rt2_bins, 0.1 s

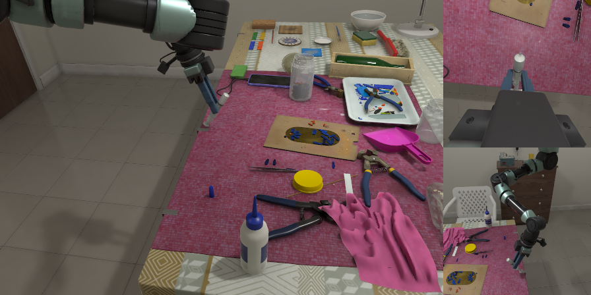R 435 -220 76, 1 -35 -94, -100 -2 0, 17. Camera -370 -404 550, 78 17 -60, 18 -98 -4

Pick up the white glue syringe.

0 128 128 129 114 128 128 254
